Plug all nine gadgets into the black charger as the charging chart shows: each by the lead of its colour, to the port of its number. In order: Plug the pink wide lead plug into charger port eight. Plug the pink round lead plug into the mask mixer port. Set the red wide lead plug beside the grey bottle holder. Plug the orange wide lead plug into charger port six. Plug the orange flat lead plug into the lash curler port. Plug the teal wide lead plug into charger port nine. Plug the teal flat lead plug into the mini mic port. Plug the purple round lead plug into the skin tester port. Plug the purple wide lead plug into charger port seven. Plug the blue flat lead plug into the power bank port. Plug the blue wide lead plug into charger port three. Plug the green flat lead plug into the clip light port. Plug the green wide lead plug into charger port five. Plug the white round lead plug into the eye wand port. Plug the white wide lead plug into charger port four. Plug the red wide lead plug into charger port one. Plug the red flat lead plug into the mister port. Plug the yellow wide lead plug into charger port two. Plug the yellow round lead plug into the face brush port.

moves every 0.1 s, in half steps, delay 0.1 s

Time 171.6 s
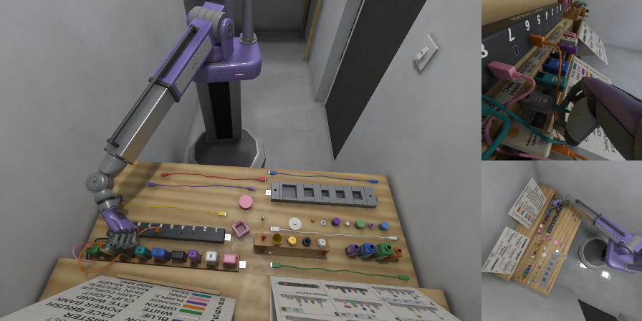C557 R395695295480549415596492473000t518538604i519555603m507532570r492529564l483531556e389663365

R501496503500500500500t499499500r500500501
Rr500499500
Rt500498500i500500499r500500499
Rt500496501i500502500r500500499
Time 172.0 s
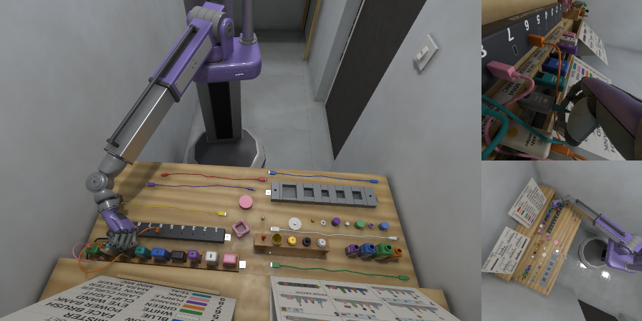C557 R395695295480548415596492473000t517537604i519558604m507532570r493529565l483531557e389663365

Rt500494501i499505501m500500503r499500503l500500502
Rt500495500i499505501m500501507r499499506l499500508
Rt500499499i499503501m500500509r499501509l499500507
R499496502m500503510l500501509
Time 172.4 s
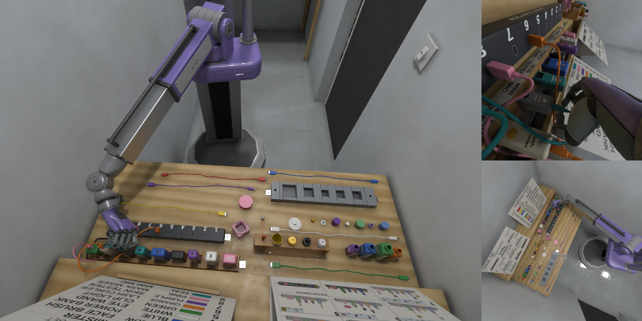C557 R395695295480548415596492473000t517532605i519561604m507532572r492529566l483530558e389663365

R501488509
R503478516t500501500m500502505r500502504l500502506
R506464525m500501503r500501503
R509458530m499501503r500501503
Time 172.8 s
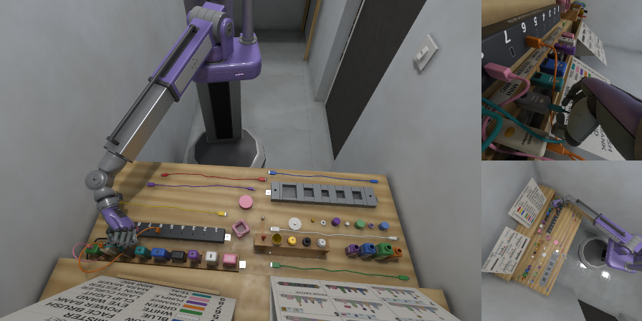C557 R395692296480548415596492473001t517532604i518563605m507535583r492530575l482531567e389661366

R505470523m499501503
Rm500501502l500500501
hold
Rm500501501
